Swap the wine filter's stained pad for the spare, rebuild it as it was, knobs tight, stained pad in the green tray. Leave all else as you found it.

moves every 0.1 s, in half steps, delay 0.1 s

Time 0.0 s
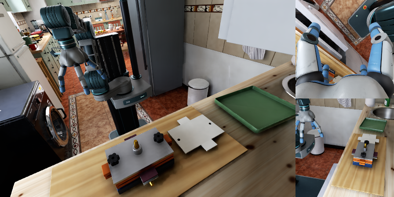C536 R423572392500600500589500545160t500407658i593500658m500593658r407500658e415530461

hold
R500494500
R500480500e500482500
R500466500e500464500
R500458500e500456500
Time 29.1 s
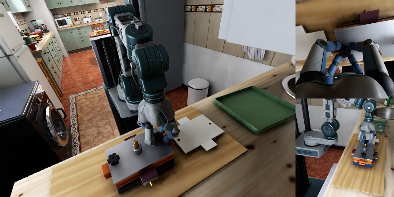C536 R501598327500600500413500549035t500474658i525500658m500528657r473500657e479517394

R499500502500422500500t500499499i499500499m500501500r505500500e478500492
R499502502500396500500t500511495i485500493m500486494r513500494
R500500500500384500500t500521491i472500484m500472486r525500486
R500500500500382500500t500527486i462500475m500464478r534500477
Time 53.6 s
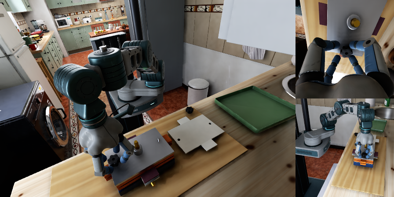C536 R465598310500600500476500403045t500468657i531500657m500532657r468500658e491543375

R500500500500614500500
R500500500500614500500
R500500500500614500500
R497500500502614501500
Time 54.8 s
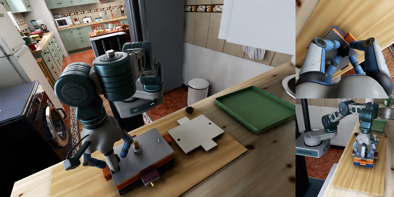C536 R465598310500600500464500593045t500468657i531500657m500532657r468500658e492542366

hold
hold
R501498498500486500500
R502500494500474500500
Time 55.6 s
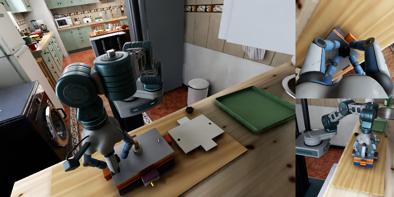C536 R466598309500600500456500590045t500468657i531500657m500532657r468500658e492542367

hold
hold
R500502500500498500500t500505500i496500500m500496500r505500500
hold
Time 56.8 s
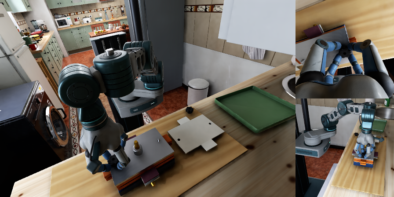C536 R466599309500600500413500550035t500473658i524500658m500528657r475500658e492542370

R498498499500378500500t500527486i466500478m500464478r536500478
R498498499498380499500
R498498499498380499500r534500479
R498498499498380499500t500525486m500466479r533500479
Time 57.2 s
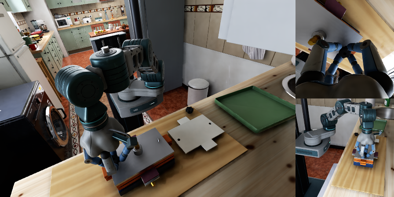C536 R466599309500600501407500463030t500476657i522500656m500525657r478500657e491542374

R498498499500380500500
R498498499500380500500
R498498499498380499500
R498496499498380499500
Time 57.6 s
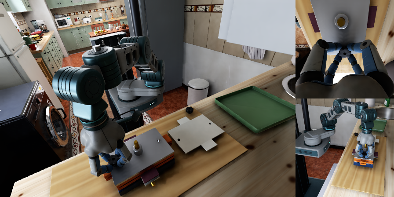C536 R466599309500600501471500404030t500476657i522500656m500525657r478500657e489539377

R498498499500380500500
R500498500500380500500e496508499
R500498500500380500500
R500498500500380500500e502494501
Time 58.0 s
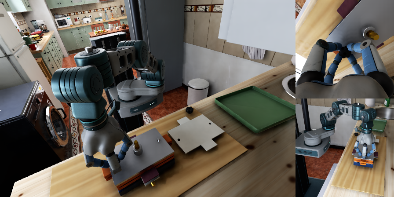C536 R466599309500600500547500412030t500476657i522500656m500525657r478500657e486543378

R500498500500380500500e512490502
R500498500500380500500
R500498500500378500500
R500496500500378500500e497506500
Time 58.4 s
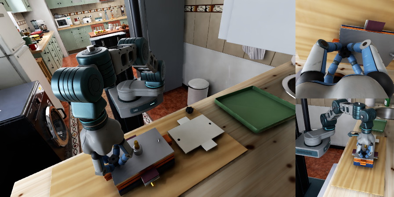C536 R466599309500600500600500492030t500476657i522500656m500525657r478500657e486541378

R501498498500380500500e513494500
R500498500500380500500
R500498500500380500500e478504495
R500498500500380500500e461506484
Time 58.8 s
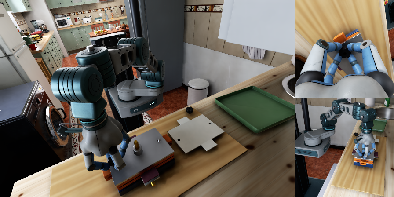C536 R466598309500600500568500574030t500476657i522500656m500525657r478500657e486541378

R500498500500380500500e459498471
R500498500498388499500e459494464
R500498500500430497500
R500498500501474498500
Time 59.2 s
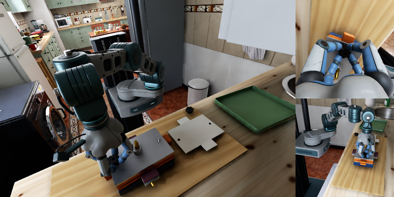C536 R466598309499600500487500599030t500476657i522500656m500525657r478500657e479543373

hold
hold
Rt500519490i475499485m500473485r525499486
R500496500498506499500t500507497i491500496m500490496r509500496
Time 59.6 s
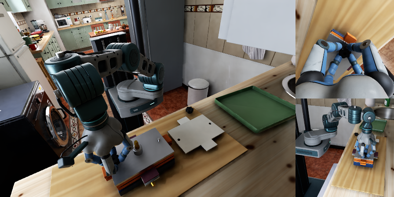C536 R466598309500600500475500597030t500476657i522500656m500525657r478500657e477542371

R500496500500522500500t500499500i501500500m500501500r499500500
R500496500500542500500t500497500i503500500m500503500r497500500
R500498500500574500500t500495500i505500500m500505500r495500500
R500498500500604500500t500494500i507500500m500506500r492500500
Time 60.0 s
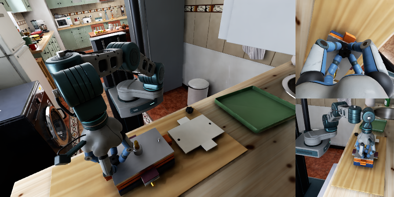C536 R466598309500600500491500600035t500474658i524500657m500528657r476500657e478542372

R500500500500616500500t500496500i507500500m500504500r492500500
R500500500500618500500m500501500r495500500
R500500500500618503500i502500500r499500500
R500500500500618503500
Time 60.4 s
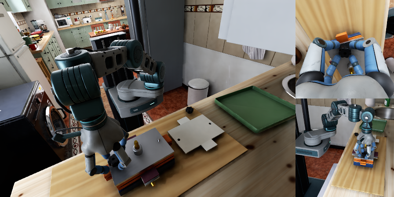C536 R466598309501600500566499575045t500469657i532500657m500532657r468500657e481541375

R502500501500618500500
R500498500500618500500
R500498500502618501500
R501498498500618503500
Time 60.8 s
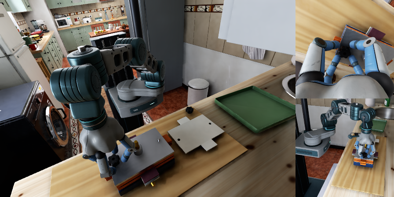C536 R466598309501600500600499496044t500469657i532500657m500531657r468500657e485541378

R501498498499618502500e507512498
R500498500500618500500
R498500499500614500500
R501500498500608500500
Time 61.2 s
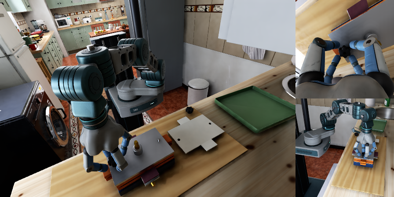C536 R466598309500600500560500420044t500469657i532500657m500531657r468500657e487541378

R500500500500572500500
R499500502500528500500
hold
hold
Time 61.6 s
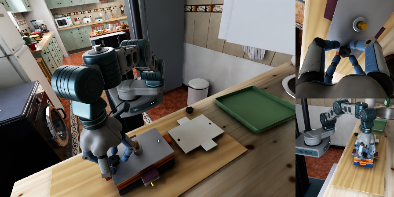C536 R466598309500600500511500401044t500469657i532500657m500531657r468500657e489542377

R500500500500548500500
R500500500500598500500
R501500498500618500500
R500500500500618500500
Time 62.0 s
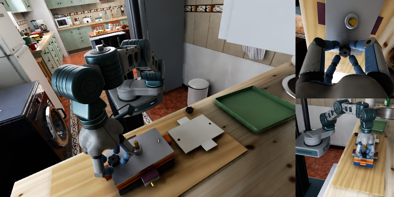C536 R466598309500600500476500403044t500469657i532500657m500531657r468500657e490542376

R500502500500618500500
R500502500502618501500
R500500500502618501500
R500500500500618500500
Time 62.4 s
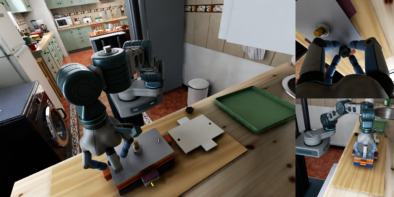C536 R466598309500600500410500457044t500469657i532500657m500531657r468500657e492542372

R500500500500618500500
R500500500500618500500
R500500500501618498500
R500500500501618498500e496498489
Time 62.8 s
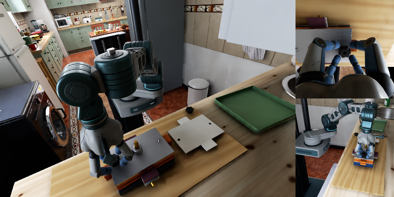C536 R466598309500600499410500543044t500469657i532500657m500531657r468500657e492542367

R500500500502618501500e500496500
R500500503502618501500e502500504
R500500500500618500500e500500500
R500500500500620500500e500502497
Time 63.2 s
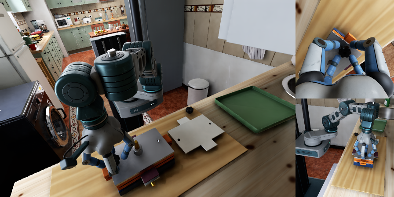C536 R466598309500600500476500597044t500469657i532500657m500531657r468500657e492542366

R498500499500620500500e498500499
R500500500500610500500e500500500
R502500501500570500500
R500500500500526500500
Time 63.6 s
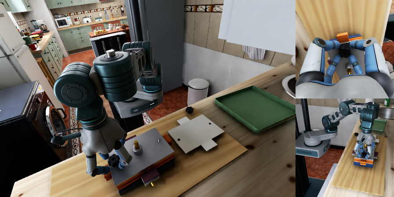C536 R466598309500600500558500582044t500469657i532500657m500531657r468500657e492542365

hold
hold
Rt500505500i496500500m500496500r505500500
R500500500500498500500
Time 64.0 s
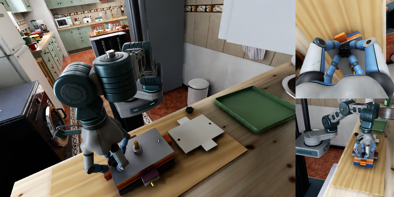C536 R466598309500600500567500574044t500469657i532500657m500531657r468500657e492542365

Rt500505500m500496500r505500500
R500500500500494500500t500505500i496500500m500496500r505500500
R500500500500476500500t500505500i496500500m500496500r505500500
R500500500500454500500t500501500m500496500r501500500
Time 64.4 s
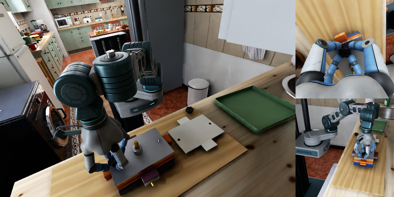C536 R466598309500600500565500576034t500474658i528500657m500527657r474500657e492542365

R502500501500424500500t500501500i500500501m500499500r501500500
R500500500500400500500t500510496i487500495m500486494r515500494
R500500500500388500500t500519490i474500486m500473485r528500484
R499500502498386499500t500525486i464500478m500465478r537500477
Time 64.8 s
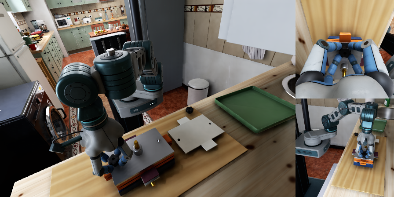C536 R466598309500600501519499598031t500476658i526500658m500526658r475500658e492541368

R499498502498388499500
R499498502498388499500t500522488
R499498502498386499500
R497498500497386500500
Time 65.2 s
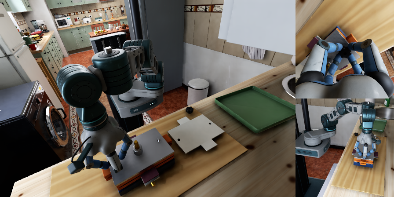C536 R466598309500600501439500579027t500478656i525500657m500524657r476500657e492542372

R497498500497388500500
R497498500500388500500e482500522
R497498500500388500500
R497498500500386500500e493504505
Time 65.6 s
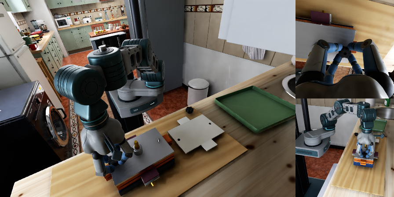C536 R466598309500600500400500507027t500478656i525500657m500524657r476500657e490541376

R498498499500386500500
R497498497500388500500
R497498497500388500500e496488499
R498498499500386500500
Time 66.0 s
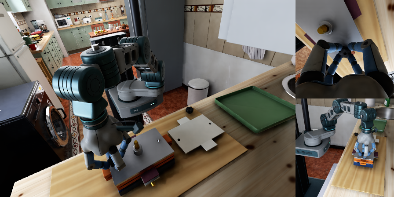C536 R466598310500600500429500430027t500478656i525500657m500524657r476500657e488540378

R500498497500386500500
R500498497500386500500
R500498497500386500500
R500498497500386500500
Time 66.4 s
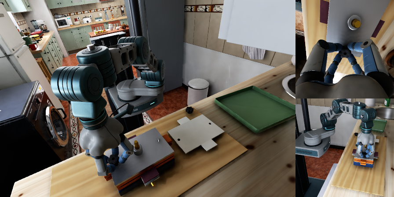C536 R466598310500600500505500400027t500478656i525500657m500524656r476500657e487541378

R501498498500388500500e503492500
R501498498500388500500
R501498498500386500500e511492499
R501498498500386500500e521478499
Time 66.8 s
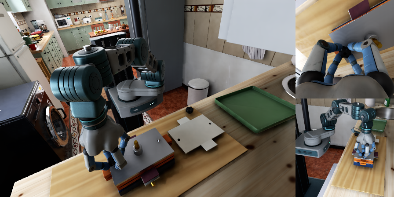C536 R465598309500600500578500437027t500478656i525500657m500524657r476500657e485541378

R501498498500386500500
R501498498500386500500e504496501
R502498501499386502500
R503498500500386500500e494520501
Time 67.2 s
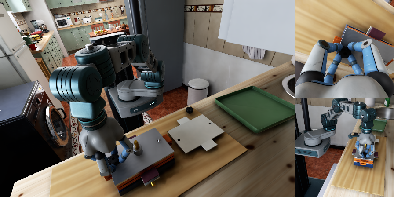C536 R465598309500600500599500517027t500478656i525500657m500524657r476500657e487538378

R502498501500386500500
R500498500500386500500
R500498500500386500500e473504488
R500498500500394500500e470500483
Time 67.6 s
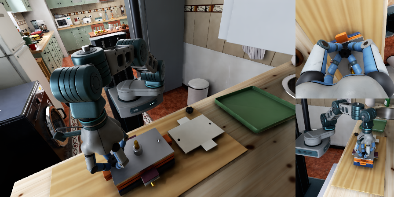C536 R466598309500600500553500585027t500478656i525500657m500524657r476500657e485542377

R499498502498434499500t500521489i465500478r536500477
hold
hold
hold
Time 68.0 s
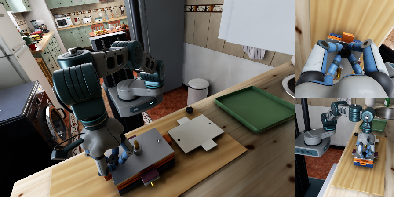C536 R466598309500600500504500600027t500478656i525500657m500524657r476500657e481542375

Rt500511495i481500491m500482492r519500491
R499498502500506500500t500501500i501500500m500499500r501500500
R499498502500520500500t500498500i502500500m500502500r498500500
R499498502500540500500t500496500i504500500m500504500r496500500
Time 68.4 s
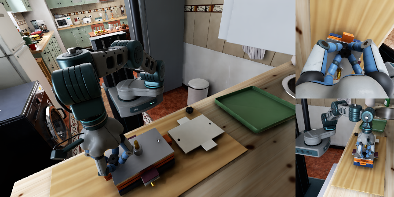C536 R466598309500600500506500600029t500477657i525500657m500525657r476500658e481542375

R499498502500574500500t500493499i505500499m500506499r494500499
R500500500500600500500t500493500i505500500m500507500r494500499
R501500498500612500500t500494500i503500500m500503500r496500500
R501498498502616501500t500498501i501500501
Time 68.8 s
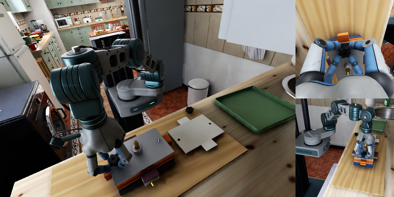C536 R465598309501600500554500584041t500470657i531500657m500531657r470500657e483541377

R503498500502616501500
R502500501499614502500
R500498500499614502500e509512502
R500496500502614501500r501500500e501514496
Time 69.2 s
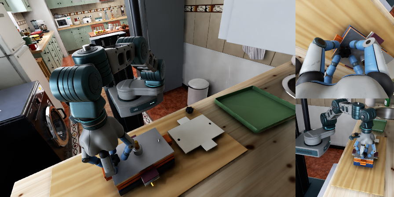C536 R466598309500600500599500514045t500468658i532500658m500532657r468500657e486540378

R500498497500614500500e495508496
R501500498500614500500
R500502500500614500500
R500500500500612500500
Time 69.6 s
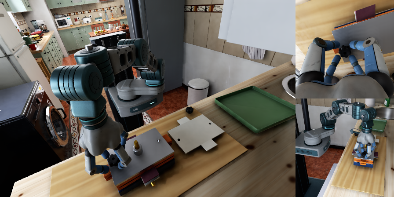C536 R466598309500600500576500435044t500468658i532500658m500532657r469500657e487541378

R498500499500612500500
R500500500500608500500
R500502500500570500500
R500502500500526500500
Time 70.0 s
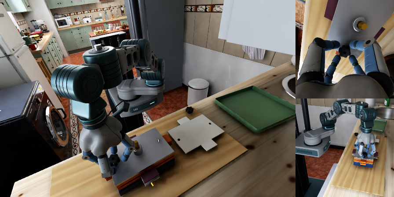C536 R466597309500600500503500400044t500468658i532500658m500532657r469500657e489542376

hold
hold
R500500500500546500500
R499500502500596500500
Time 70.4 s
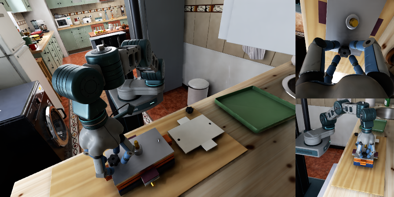C536 R466598309500600500491500400044t500468658i532500658m500532657r469500657e490542376

R500500500500614500500
R500500500502614501500
R500500500503614500500
R500500500500616500500
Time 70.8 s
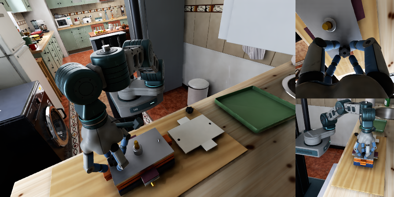C536 R466598309500600500424500435044t500468658i532500658m500532657r469500657e492542373

R500500500500616500500
R500500500500614500500
R498500499500614500500
R500500500502614501500
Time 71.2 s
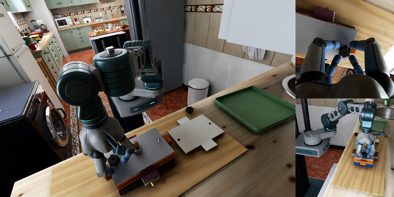C536 R466598309500600500401500515044t500468658i532500658m500532657r469500657e492542368

R502500501503614500500e499500489
R500502500501614498500e499500502
R499500502500614500500e499498502
R500500500500616500500e500500503
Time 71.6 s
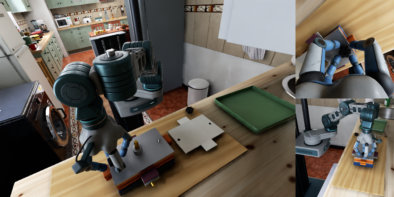C536 R466598309500600500447500585044t500468658i532500658m500532657r469500657e492541365

R501500498500616500500e502500501
R500498500500616500500e500500500
R499500502500616500500e500500500
R500500500500608500500
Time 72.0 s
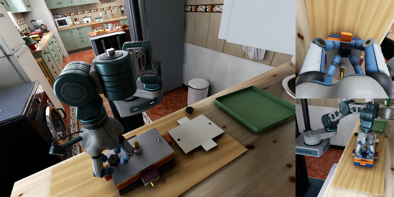C536 R466598309500600500529500596044t500468658i532500658m500532657r469500657e492541365

R500500500500568500500
R500502500502524501500
hold
hold
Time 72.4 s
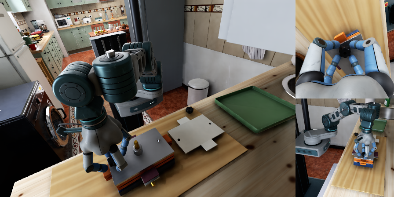C536 R466598309500600500573500568044t500468658i532500658m500532657r469500657e492542364

R500500500500498500500t500505500i495500500m500496501r505500500
R500502497500496500500
Rt500506500i495500500m500496500r505500500
R500500500500496500500t500506500i495500500m500495500r505500500
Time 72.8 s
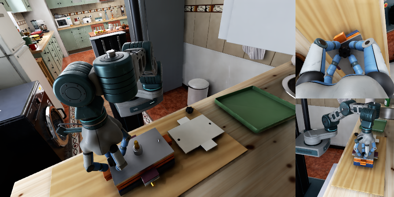C536 R466598309500600500572500569039t500472658i529500658m500529658r472500657e492541364

R500498500500478500500t500506500i495500500m500494500r505500500
R500500500500454500500t500501500i499500500r501500500
R502500501500422500500t500506497i491500496m500492496r508500496e504500524
R499500502500396500500t500515492i477500488m500478488r522500488
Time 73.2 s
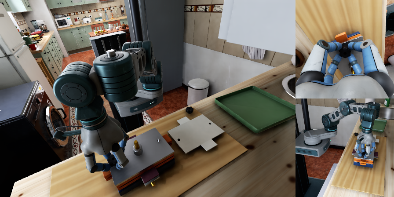C536 R466598309500600500559500581032t500476659i526500658m500526659r474500658e492541365

R499500502498384499500t500523487i466500479m500467479r534500480
R499498502498382499500t500525486i465500478m500465478r535500478
R499498502498384499500
R499498502500384500500
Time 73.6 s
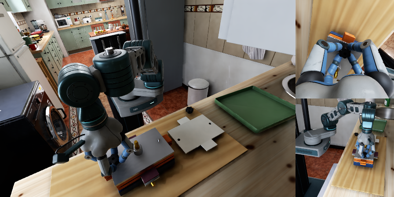C536 R466598309500600500482500598028t500477657i524500657m500524657r476500657e492542370

R499498502500382500500t500523487
R499498502498382499500
R497496500498384499500
R497498500498384499500
